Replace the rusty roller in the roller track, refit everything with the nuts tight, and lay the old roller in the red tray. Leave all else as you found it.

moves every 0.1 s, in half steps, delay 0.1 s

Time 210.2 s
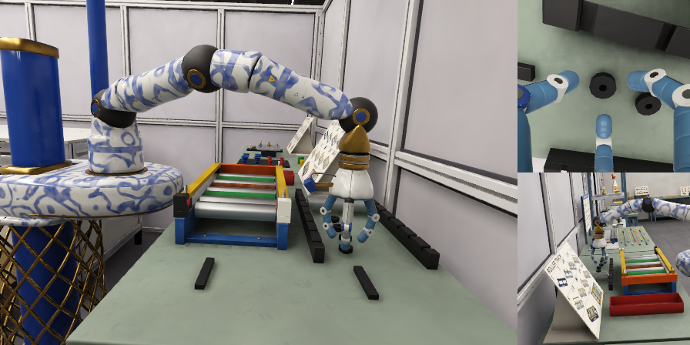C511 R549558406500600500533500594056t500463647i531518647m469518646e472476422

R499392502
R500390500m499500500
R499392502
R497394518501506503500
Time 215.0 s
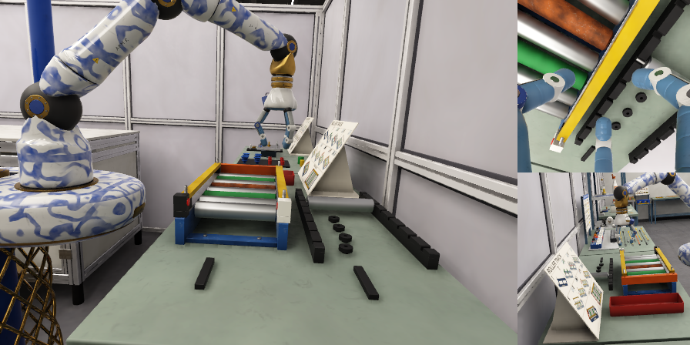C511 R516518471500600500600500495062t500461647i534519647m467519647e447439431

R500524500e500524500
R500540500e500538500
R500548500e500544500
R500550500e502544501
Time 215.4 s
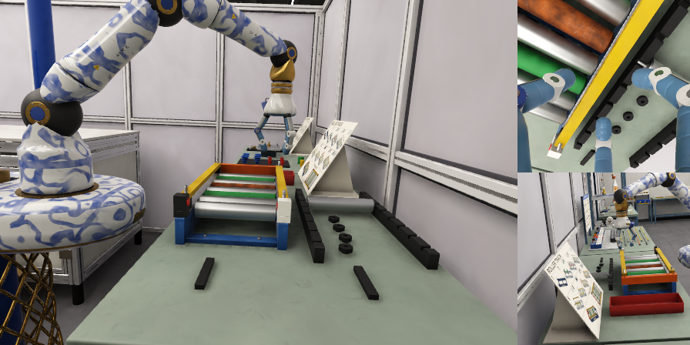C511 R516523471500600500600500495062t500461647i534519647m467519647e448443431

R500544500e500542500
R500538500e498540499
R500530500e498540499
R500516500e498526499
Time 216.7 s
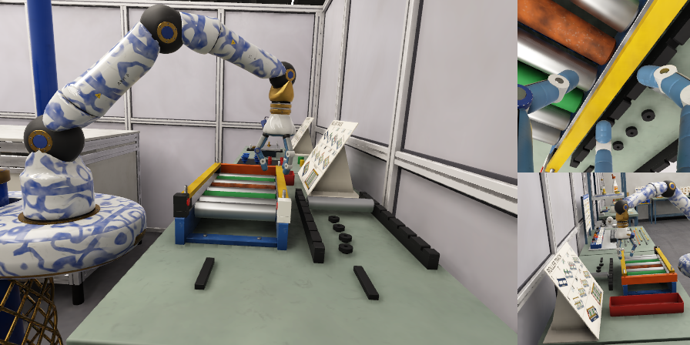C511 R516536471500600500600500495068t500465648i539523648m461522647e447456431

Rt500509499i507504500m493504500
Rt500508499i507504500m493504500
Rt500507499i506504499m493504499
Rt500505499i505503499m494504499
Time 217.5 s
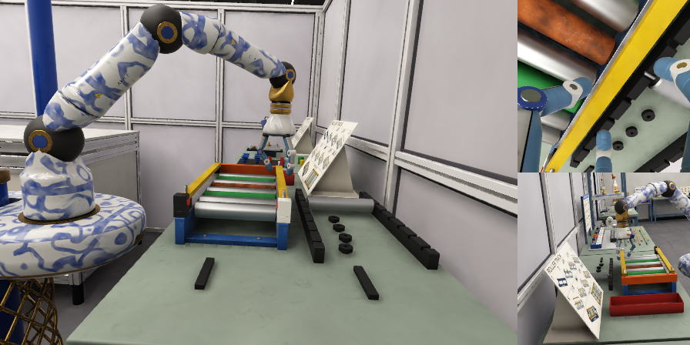C511 R516536471500600500600500495079t500479646i552530647m448530647e447456431

R497540492m499500500
R500540496
R499530497
R498516499
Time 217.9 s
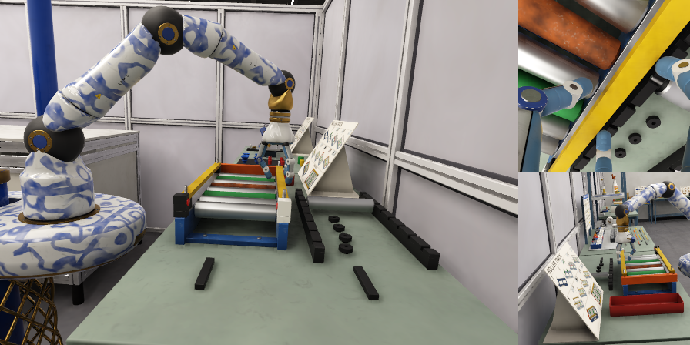C511 R516542470500600500600500495080t500479646i553531647m447531647e449457431

hold
hold
R500498500500498500500
hold
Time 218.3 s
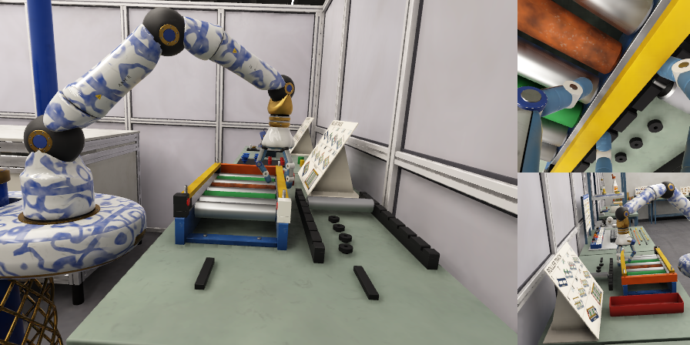C511 R516544470500600500600500495080t500479646i553531647m447531647e449457430

hold
Rt500506501i493495500m508496500
Rt500509500i490493500
Rt500509499i489492500m508496500
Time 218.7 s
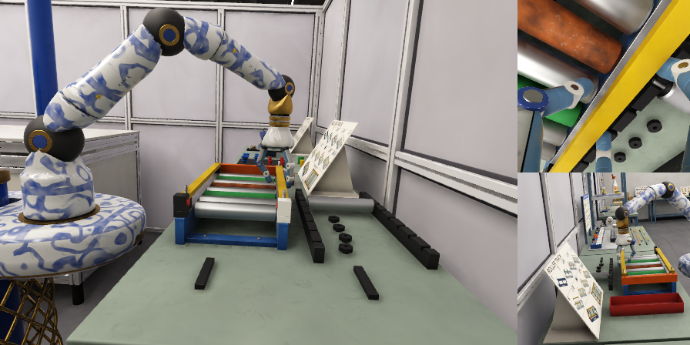C511 R516544470500600500600500496075t500481647i551530647m449529647e449457430

Rt500512497i489492500m508494500
Rt500512496i490491499m508493499
Ri492491499m508493499
Rt500510496i495491499m506493499
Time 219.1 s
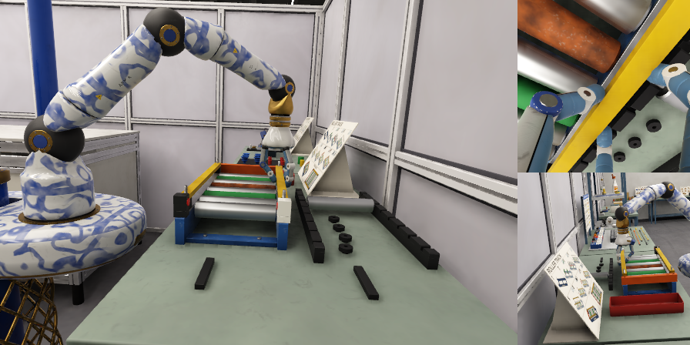C511 R516544470500600500600500496056t500493645i543527647m457527646e449458430

Rt500513495i497490499m504492500
Rt500513494i499490498m501492500
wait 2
R500498500
R502494501
R500490500
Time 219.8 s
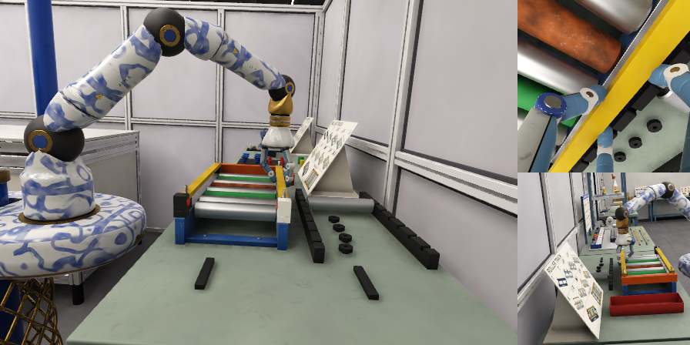C511 R516544470500600499600500496056t500494646i544527646m456527647e449458431

R500488500t500508494i503498501m497499500
R500490500t500510492i504497502m495498500
Rt500512491i504495502m494497500
Rt500514490i504492501m493494500
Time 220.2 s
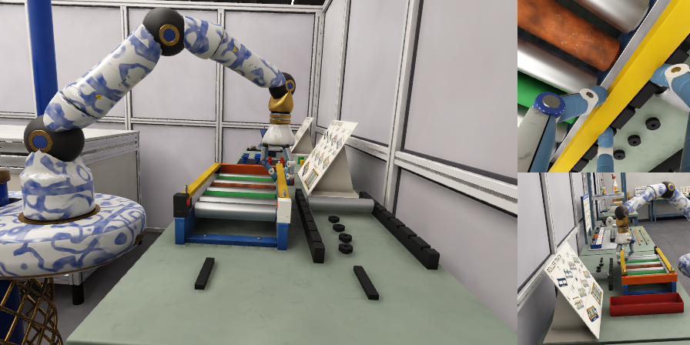C511 R516542470500600500600500496059t500495644i546529647m455529647e449457431

Rt500515490i502490500m495492500
Rt500514492i500489499m498490500
R501496498
R499494497498500499500
hold
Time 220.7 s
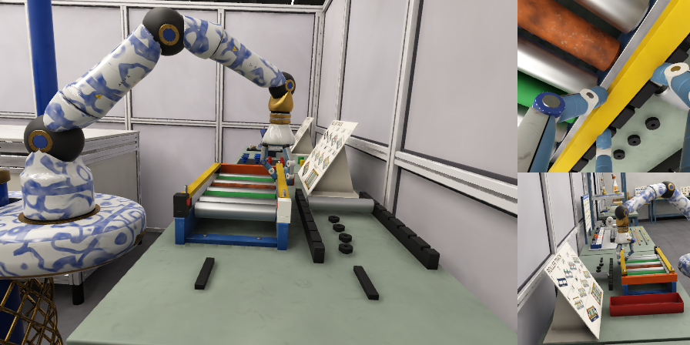C511 R516542470500600500600500496060t500496644i546528647m452528647e449457431

R500496500
Rt500505498i499496499m505497499
Rt500507497i499494498m507496499
R500496500t500509496i500493498m508495499
R498488499t500512495i500491499m508492500e501492498
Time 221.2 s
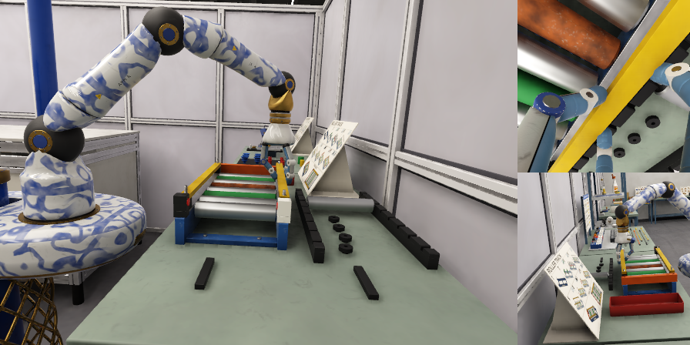C511 R516542470500600499600500496060t500495645i546529647m454528646e449457431

R500474500t500513494i499489500m506490500e501478498
R500468500t500514492i497488500m505488500e500470500
R499474502e500474500
Re500486500
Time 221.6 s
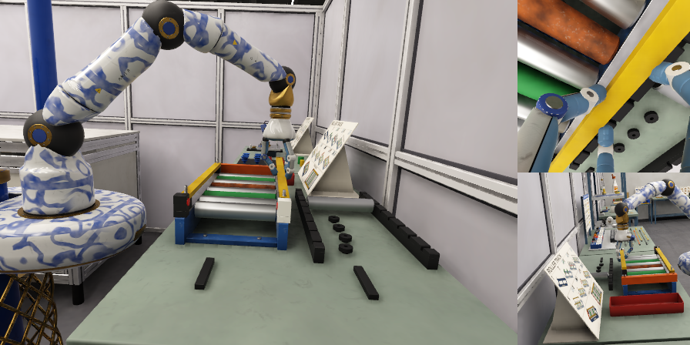C511 R516538470500600499600500495057t500494646i546527646m458527647e449453431

Rt500495501i500505500m495506500
Rt500491504
Ri502508501
Rt500498500
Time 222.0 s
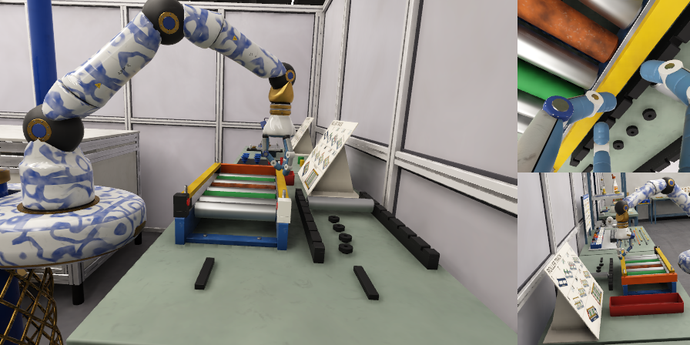C511 R516536470500600499600500496051t500502641i544523646m457523647e449452431

Rt500496500i508505500m491506500
Rt500492502i508505500m492505500
Rt500492502
Rt500488504
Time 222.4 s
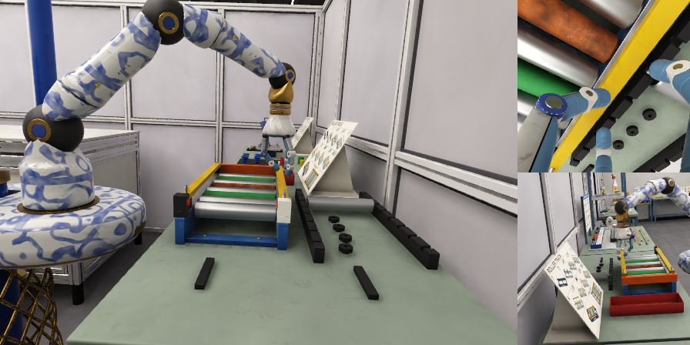C511 R516536470500600499600500496063t500497643i550529647m450529647e449452431

Rt500491503
hold
hold
hold
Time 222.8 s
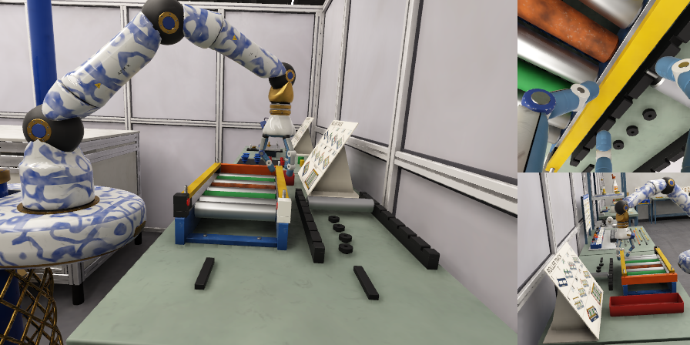C511 R516536470500600499600500496075t500485646i553531647m447530647e449452431

hold
hold
R501482498
R501466498
R498464499
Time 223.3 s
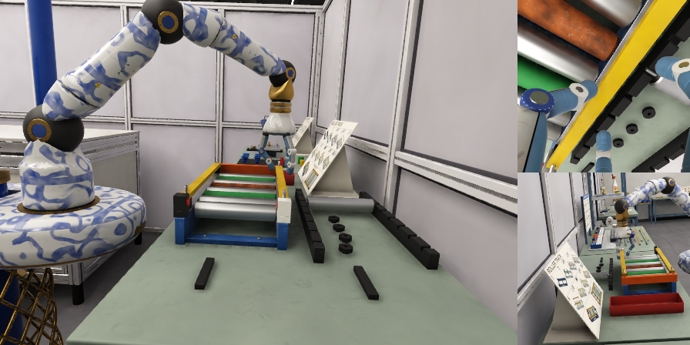C511 R516534470500600499600500496076t500485646i553531647m447530647e448451430

R496472500502500501500
R498482499
hold
hold
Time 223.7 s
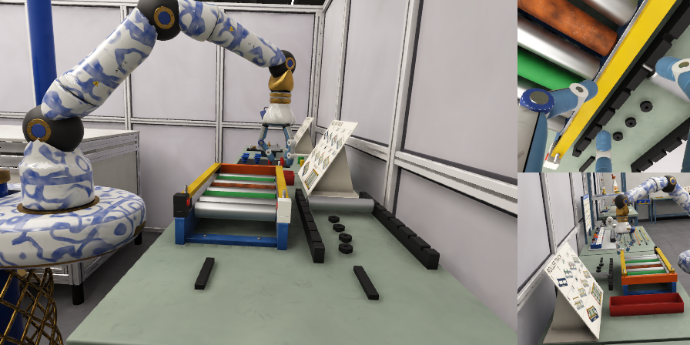C511 R516528470500600500600500496076t500485646i553531647m447530647e446449430

hold
R500504500e500506500
R500518500e500520500
R500530500e500532500
R500534500e500536500
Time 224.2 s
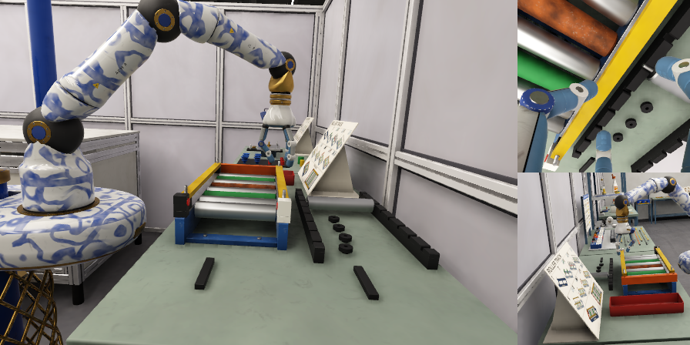C511 R516530470500600500600500496076t500485646i553531647m447530647e447451430

R500528500e500530500
hold
hold
hold
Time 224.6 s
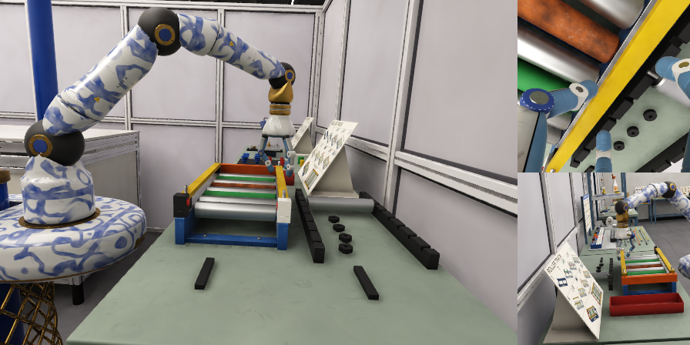C511 R516536470500600500600500496076t500485646i553531647m447530647e447457430

hold
hold
Rt500494500
hold
hold
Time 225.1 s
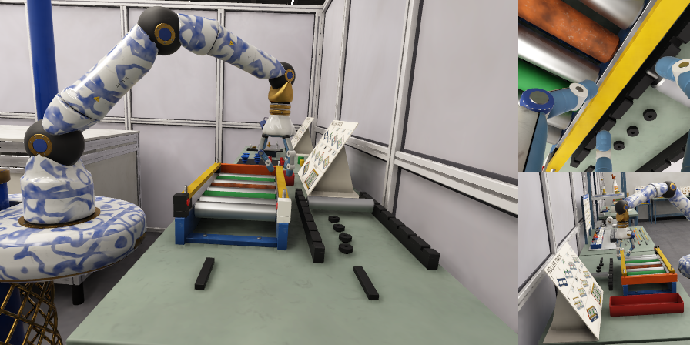C511 R516536470500600500600500496076t500484646i553531647m447530647e447457430

hold
hold
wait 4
R500520500
R502538501
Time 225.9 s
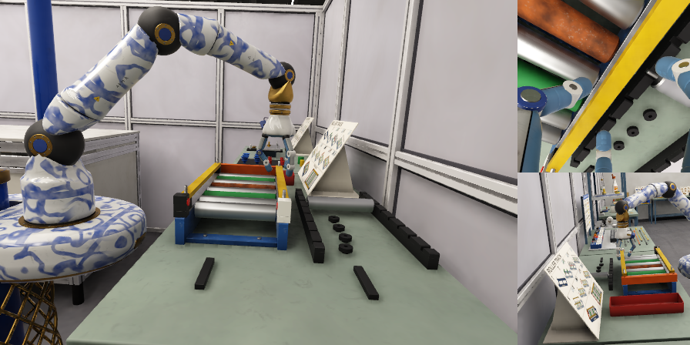C511 R516536470500600500600500496080t500479646i553531647m447530647e447457430

R502538501
R498528499
R498514499
R500504500
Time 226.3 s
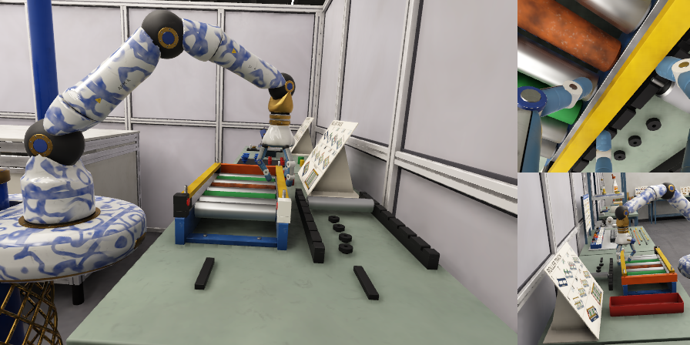C511 R516544470500600500600500496080t500479646i553531647m447530647e448459430

hold
hold
Rt500507501i492495500m507496500
Rt500508500
Rt500509499
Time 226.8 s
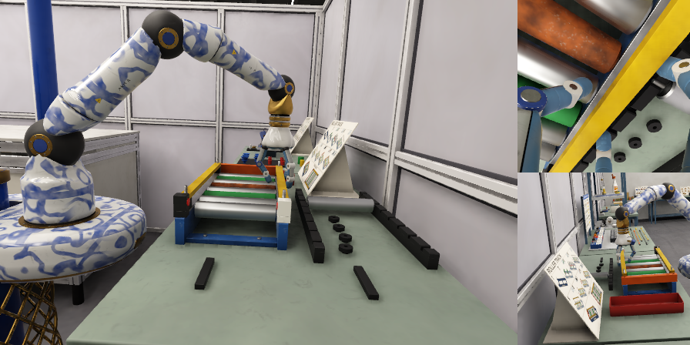C511 R516544470500600500600500496078t500480647i552530647m448530647e448459430

Rt500512497i491494500m507495500
Rt500512496i491493499m508494499
Rt500510496i491492499m509493499
Rt500511495i493492499
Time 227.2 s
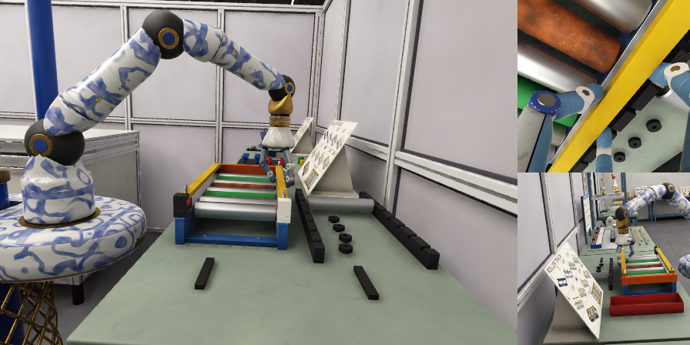C511 R516544470500600500600500496059t500492645i544527647m455527647e449459430

Rt500512495i496491500m505493500
Ri498491500m502493500
Ri500490500m500492501
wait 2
R500498500
R502494501
R502490501
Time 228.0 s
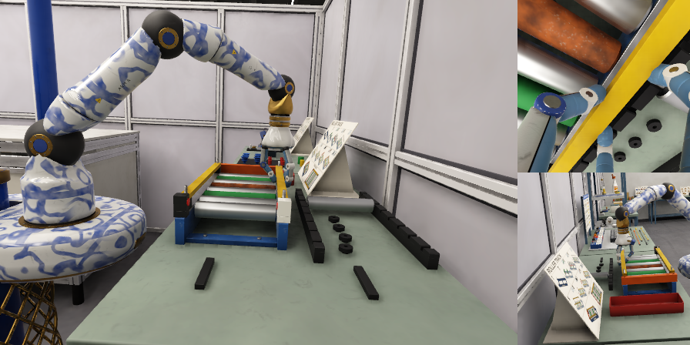C511 R516544470500600500600500495056t500494646i544527647m457527647e448459430

R500488500
R500490500
hold
R500496500
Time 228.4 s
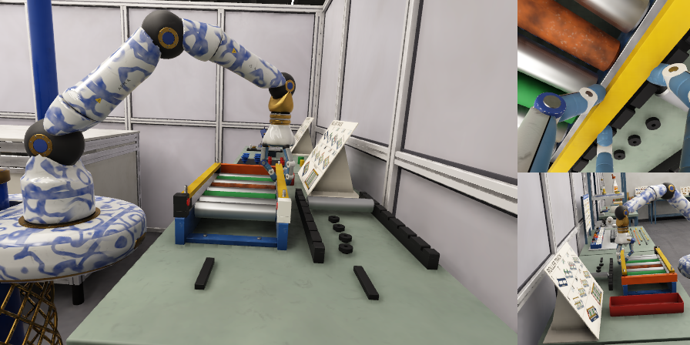C511 R516542470500600500600500495056t500494646i544527647m457527647e448459430

hold
R500496500
hold
R500492500
R498482499e498484499
R498470499e501470498
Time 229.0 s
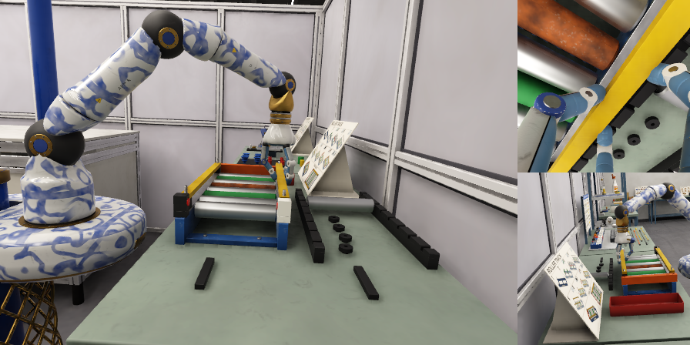C511 R516542470500600500600500495056t500494646i544527647m457527647e448459430

R500468500e501466498
R500478500e500478500
hold
hold
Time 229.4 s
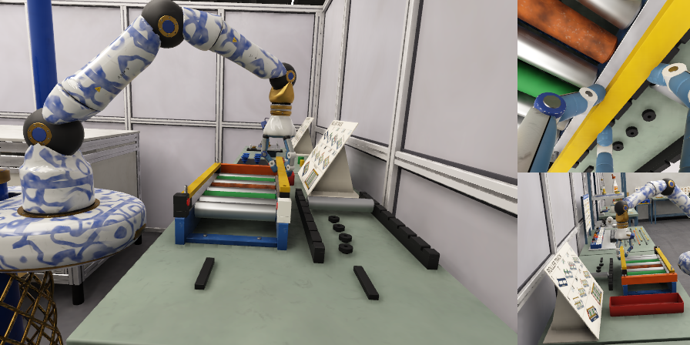C511 R516536470500600500600500495056t500494646i544527647m457527647e448453430

hold
R499494497498500499500
hold
R500496500
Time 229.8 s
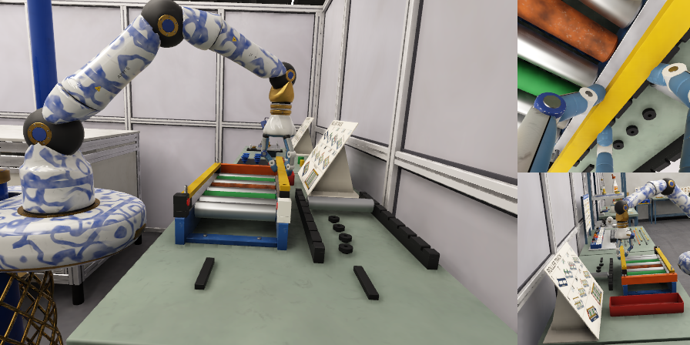C511 R516536470500600499600500495056t500494646i544527647m457527647e448453430

hold
hold
R498496499
R498486499e500490500
R500470500e500474500
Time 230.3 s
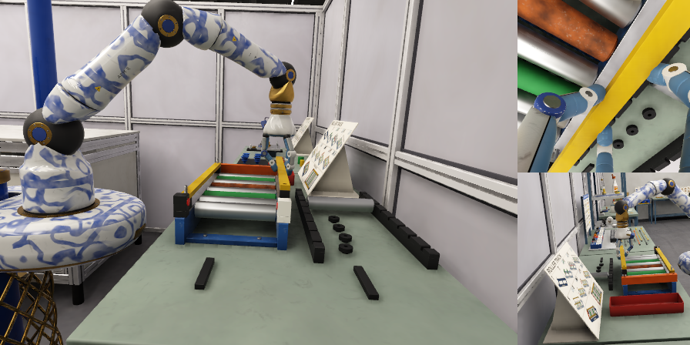C511 R516536470500600499600500495056t500494646i544526647m457527647e448453431

R500458500e499462502
R498460499e499460502
R500468500e502466501
R500482500e502482501
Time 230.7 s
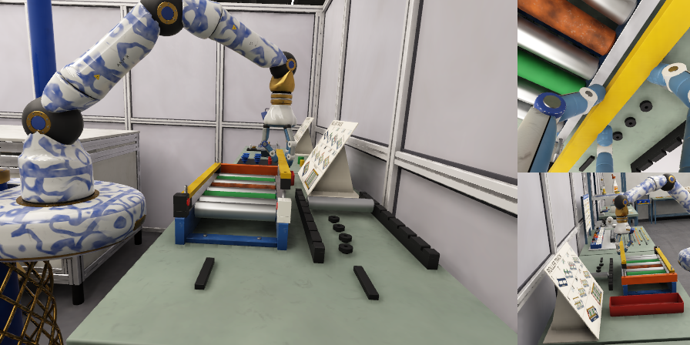C511 R516528470500600499600500495056t500493646i544526647m457527647e448446431

hold
hold
hold
hold
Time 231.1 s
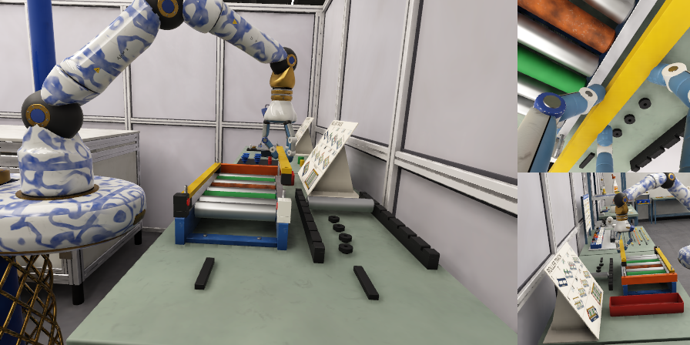C511 R516526470500600499600500495056t500493646i544526647m457527647e448444431

R497490490500496500500
R496484477500492500500
R496486455500486500500
R497492438500478500500
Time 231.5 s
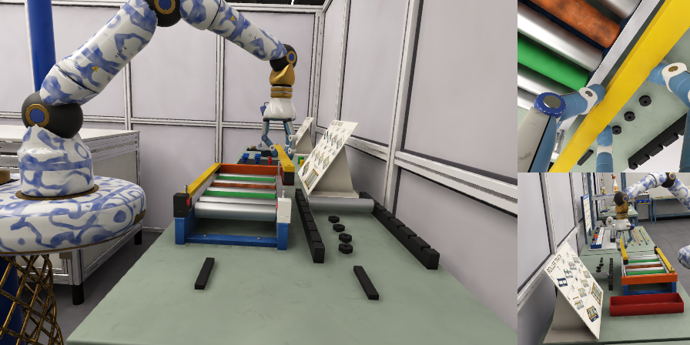C511 R516525466500600499600500500056t500493646i544526647m457527647e447443429

R496498425500472500500
R495498416500468500500
R495496412498466499500
R494496407498466499500
